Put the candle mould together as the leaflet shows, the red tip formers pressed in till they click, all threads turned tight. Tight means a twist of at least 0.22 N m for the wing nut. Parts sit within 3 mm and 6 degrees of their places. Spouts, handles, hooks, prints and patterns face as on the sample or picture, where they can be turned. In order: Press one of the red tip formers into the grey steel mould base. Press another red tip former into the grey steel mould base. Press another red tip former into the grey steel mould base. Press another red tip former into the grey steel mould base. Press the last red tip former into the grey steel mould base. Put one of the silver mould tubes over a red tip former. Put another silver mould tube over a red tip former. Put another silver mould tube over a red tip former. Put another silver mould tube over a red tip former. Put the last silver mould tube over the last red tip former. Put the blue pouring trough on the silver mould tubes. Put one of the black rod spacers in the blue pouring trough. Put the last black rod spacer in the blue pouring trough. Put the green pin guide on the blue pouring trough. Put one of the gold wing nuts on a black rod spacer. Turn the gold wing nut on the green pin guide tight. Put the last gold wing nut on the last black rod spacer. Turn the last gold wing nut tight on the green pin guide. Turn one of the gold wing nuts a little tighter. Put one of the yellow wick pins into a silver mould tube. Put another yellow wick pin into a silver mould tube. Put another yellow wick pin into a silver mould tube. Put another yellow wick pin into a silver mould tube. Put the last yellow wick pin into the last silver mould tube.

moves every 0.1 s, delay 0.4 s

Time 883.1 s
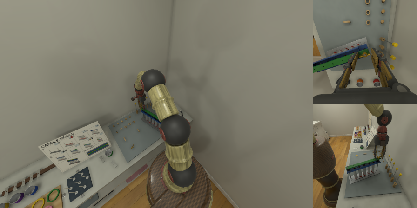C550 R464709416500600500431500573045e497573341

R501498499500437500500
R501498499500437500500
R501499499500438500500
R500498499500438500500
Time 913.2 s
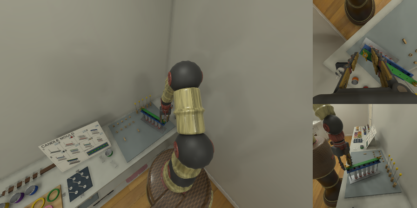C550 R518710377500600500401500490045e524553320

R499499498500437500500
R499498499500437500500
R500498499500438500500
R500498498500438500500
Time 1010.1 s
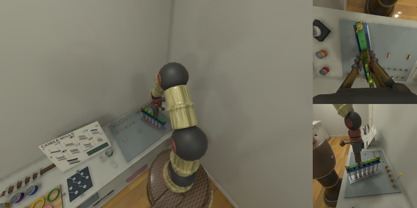C550 R500709390500600500430500429012e515558326

R500498498500500500512
hold
R500497499
hold
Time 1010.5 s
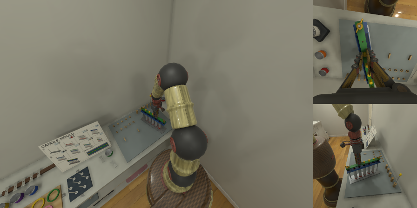C550 R500710390500600500430500429012e515558327

R500498499
R500498498
R500494498
R500489499
R500482499
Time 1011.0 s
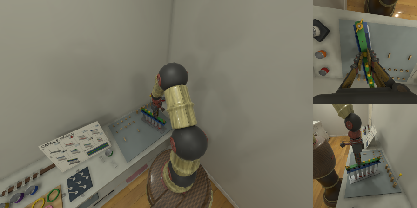C550 R500710390500600500430500429019e515558327

R500478500
R498478506
R496481515
R492486529
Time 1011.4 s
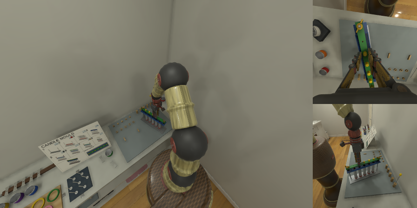C550 R500708390500600500430500429024e516557325

R489491541
R488496548
R487497551
R488498551501500500500
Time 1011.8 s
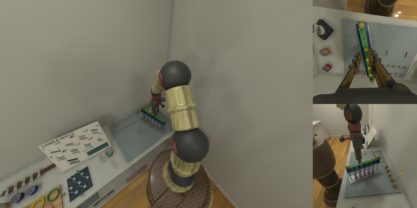C550 R499700394500600500430500429024e516554324

R487499551
R487500551
R487501551
R487502551
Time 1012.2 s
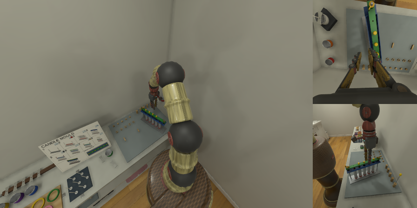C550 R494698412500600499430500429024e513561334

R487503550
R487505549
R488506546
R490508538
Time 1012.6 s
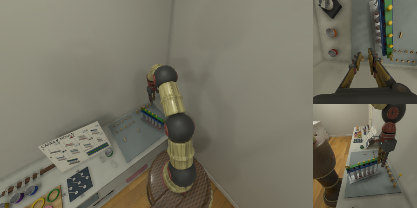C550 R489698434500600499430500429024e510573347

R492509529
R495508516
R497506507
R499502501
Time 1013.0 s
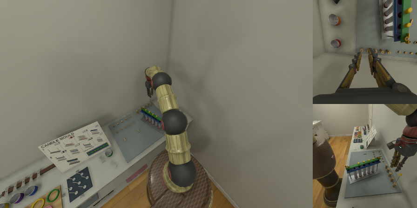C550 R484701454500600499430500429024e507591360

R500500498
hold
hold
hold
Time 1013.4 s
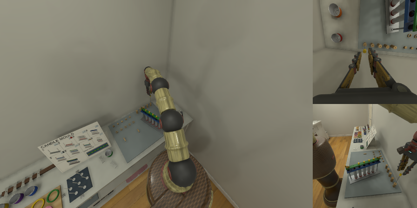C550 R482705463500600500430500429024e506602365

hold
hold
hold
hold
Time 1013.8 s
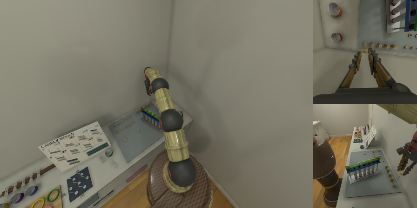C550 R481706464500600500430500429024e506602366

hold
hold
R500497497
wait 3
R500501498
R501505497
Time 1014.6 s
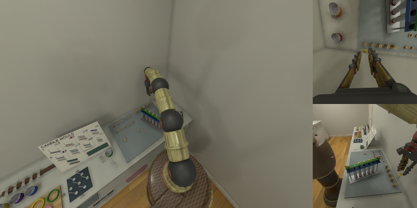C550 R481705463500600500430500429024e506602366

R502510496
R502512496
R501511497
R500507498
hold
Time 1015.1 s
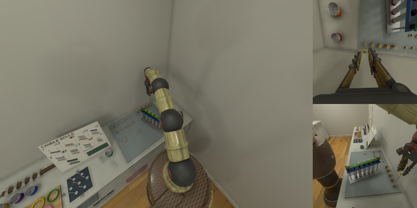C550 R482707463500600500430500429024e506603366

R500499498
hold
hold
R500498498500500500485
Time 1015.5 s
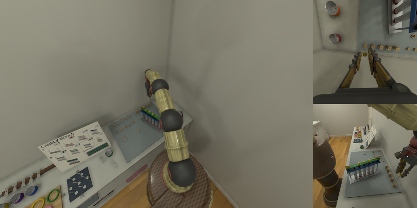C550 R482712463500600500430500429024e506605366

R500499498
hold
hold
hold
hold
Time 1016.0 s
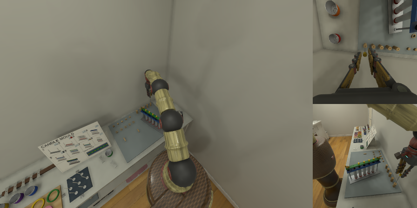C550 R482712463500600500430500429024e506605366

hold
hold
R500498498500500500497
R500497498500500500497
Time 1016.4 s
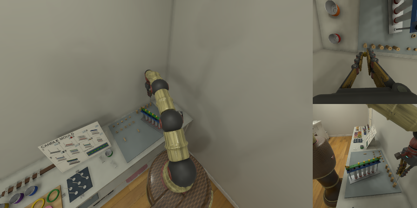C550 R482712463500600500430500429012e506605366

R500493498500500500497
R500487498501500500497
R500480497501500500497
R499474497500500500497
R499471498500500500497
R500471498500500500497
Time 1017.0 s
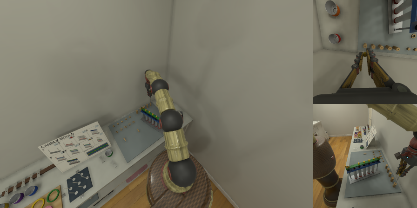C550 R482712463500600500430500429012e506605366

R501473495500500500497
R502472492500500500497
R506472480500500500497
R510472468499500500497
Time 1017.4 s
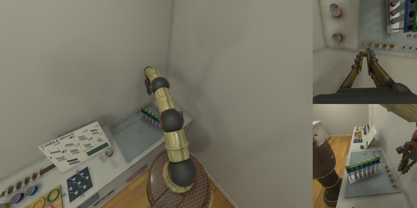C550 R482703463500600501430500429012e506600365

R514471457500500500497
R516472451500500500497
R517474447
R517476447498500499497
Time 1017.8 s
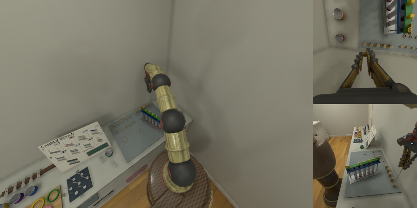C550 R483692459500600501430500429012e507591360

R516478448498500499497
R516479449499500499497
R517479447499500500497
R518478446499500500497
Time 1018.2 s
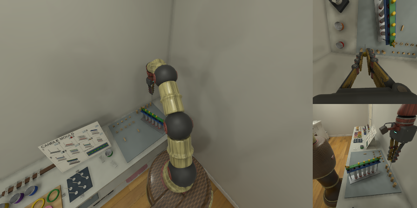C550 R489682441499600502430501429012e512570346

R518478446499500500497
R518479447499500499497
R517482447498500499497
R516484449498500500497
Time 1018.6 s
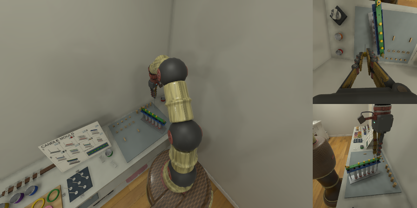C550 R496674421500600501430501428012e516554328

R514489456499500500497
R512493464499500500497
R508500476499500499497
R504503487499500499497
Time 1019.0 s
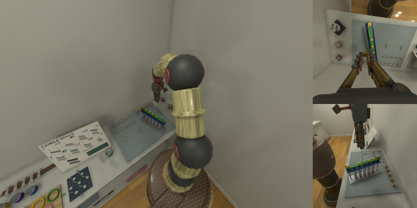C550 R503666400500600501430501428011e521543310

R501503495499500500497
R501500499499500500497
R501498499499500500497
R501498498500500500497
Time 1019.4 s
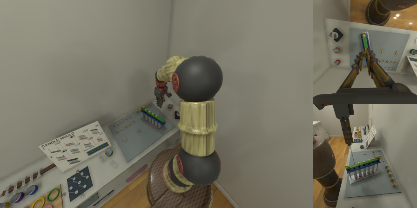C550 R508663385500600501430501428011e524539297

R501498498500500500497
hold
R500498499500500500497
hold
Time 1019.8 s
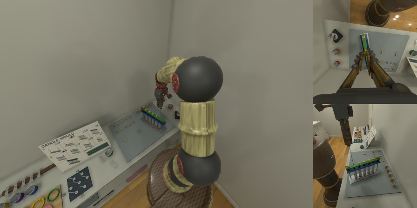C550 R508665384500600500430500428011e524539297

hold
hold
hold
hold
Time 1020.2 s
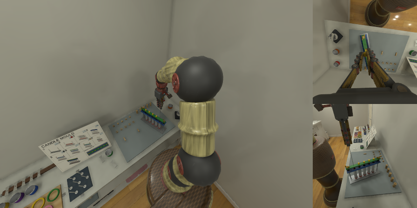C550 R508664384500600500430500428011e524539297

R501499499
hold
hold
R500499499
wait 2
R501501499
R502503499
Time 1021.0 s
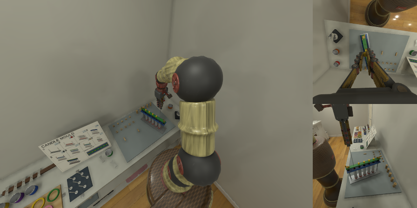C550 R509665384500600500430500428011e524539297

R502505499
R501504499
R500504498
R500503498
hold
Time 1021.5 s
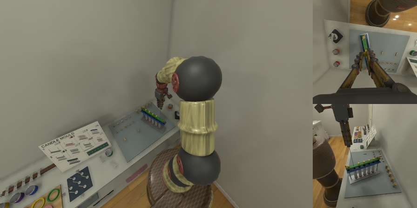C550 R509666384500600500430500428011e524539298

hold
hold
R500503498
R500509499
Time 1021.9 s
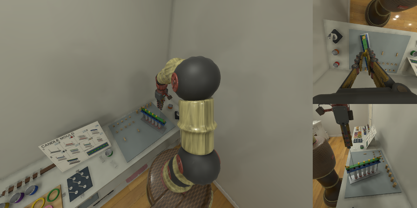C550 R509668384500600500430500428011e524540299

R500518499
R500526499
R500536498
R500541499
R501544498
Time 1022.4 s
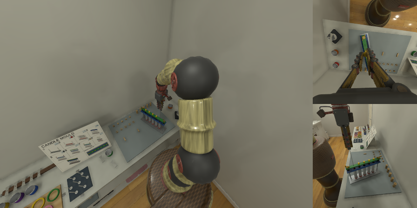C550 R509671384500600500430500428011e524540300

R500541499
R500535498
R500527499
R500520499
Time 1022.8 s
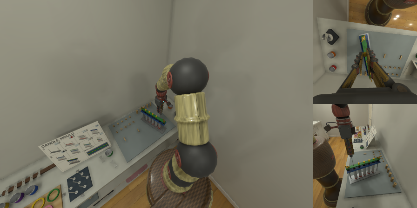C550 R509687384500600499430500428011e522545308

R500515499
R500514498
R500514498
R500512498
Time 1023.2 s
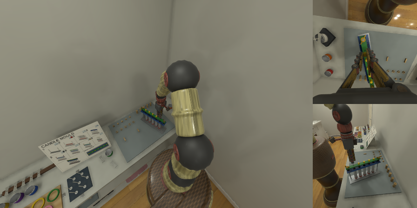C550 R509701384500600499430500428011e521551317

R500509499
R500505499
hold
Re498497506
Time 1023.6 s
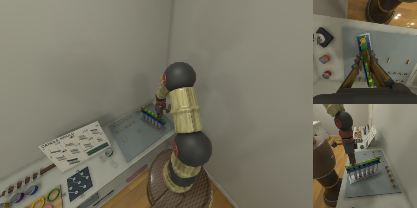C550 R509708384500600500430500428011e520555321

hold
hold
R500498499500500500540
R500498499500500500540
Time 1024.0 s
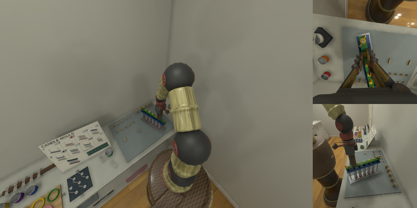C550 R509710384500600500430500428011e520556323

R500498499501500500540
R500498498501500500540
R500498498500500500540
R500497499500500500539
R500494499
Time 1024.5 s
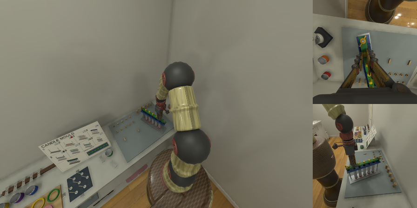C550 R509710384500600500430500428012e519556324

R500488499
R500479498
R500471497
R501461493
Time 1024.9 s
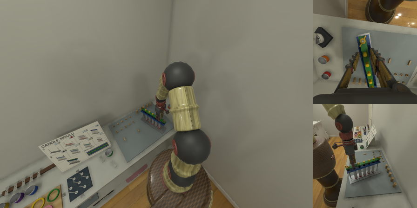C550 R509709384500600500430500428042e519556323

R502454488
R504453478
R506458469
R506467467
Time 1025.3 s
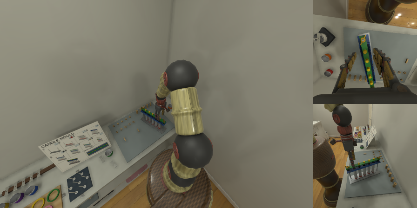C550 R509701384500600501430501428060e520552318

R505476471
R504485479
R502490487
R501495494
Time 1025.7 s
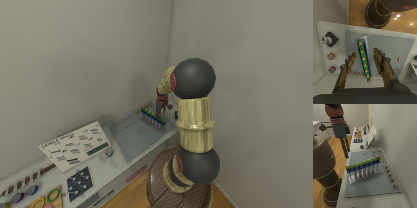C550 R511683375500600501430501428060e523542302

hold
hold
hold
hold
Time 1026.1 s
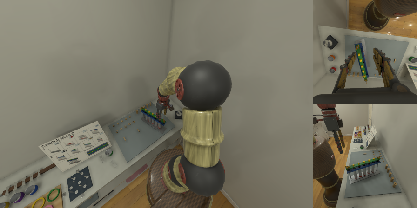C550 R512677368500600501430501428060e525538291

hold
hold
hold
hold
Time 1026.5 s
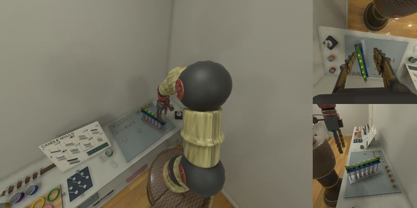C550 R512677367500600500430501428060e525538290

hold
hold
hold
hold
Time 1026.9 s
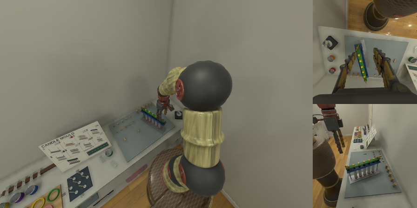C550 R512677367500600500430501428060e525538291

hold
hold
hold
hold
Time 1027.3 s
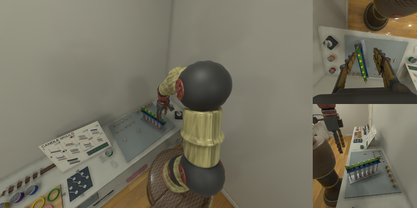C550 R512677367500600500430501428060e525538291

done
